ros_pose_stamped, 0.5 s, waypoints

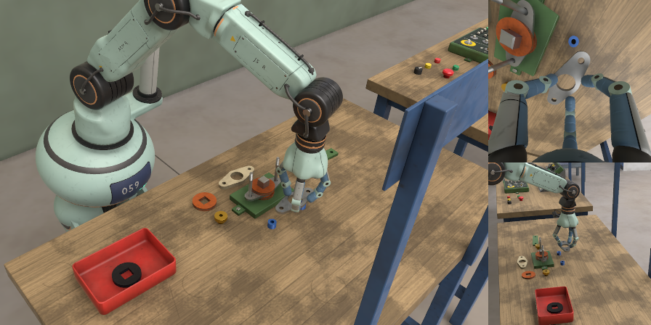R 535 62 83, -5 1 -100, 99 -12 -5, 41, tips 0 -30 146, 24 16 146, -23 14 145. Base. Camera 911 -649 791, -47 63 -61, 78 62 5
pose: {position: {x: 0.5354, y: 0.0623, z: 0.0834}, orientation: {x: -0.749, y: -0.662, z: 0.013, w: 0.020}}
gripper: {position: 0.0408}
thumb: {thumb_x: 0.0000, thumb_y: -0.0299, thumb_z: 0.1464}
index: {index_x: 0.0238, index_y: 0.0156, index_z: 0.1457}
middle: {middle_x: -0.0227, middle_y: 0.0144, middle_z: 0.1449}
base: {forward: 0.0000, left: 0.0000, turn_left: 0.000}

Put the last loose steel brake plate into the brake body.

pose: {position: {x: 0.4960, y: 0.0719, z: 0.1383}, orientation: {x: -0.752, y: -0.658, z: 0.016, w: 0.024}}
gripper: {position: 0.0268}
thumb: {thumb_x: 0.0000, thumb_y: -0.0241, thumb_z: 0.1447}
index: {index_x: 0.0207, index_y: 0.0119, index_z: 0.1445}
middle: {middle_x: -0.0198, middle_y: 0.0108, middle_z: 0.1435}
base: {forward: -0.0001, left: 0.0000, turn_left: 0.000}
